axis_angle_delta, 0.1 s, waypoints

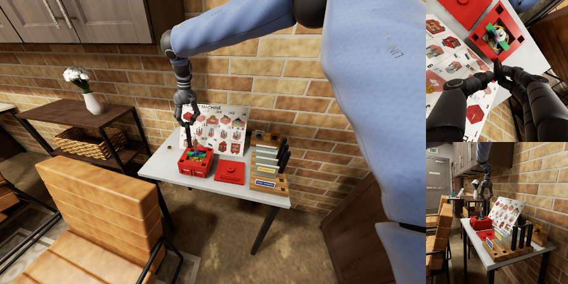R 780 175 217, -2 2 -100, -56 83 3, 11, tips 0 -17 175, 15 15 177, -15 17 177. Base. Head 4 37. Camera 136 -4 586, 80 6 -60, 7 -100 -1

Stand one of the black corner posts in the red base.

position: 0.0 0.1 -0.8; rotation: 0.40 -0.29 -0.87 0.4; gripper: 0.0; thumb: 0.0 1.5 -0.7; index: 0.0 -1.0 -0.4; middle: 0.0 -1.4 -0.6
base: 0.0 0.0 0.0
head: -0.2 0.1
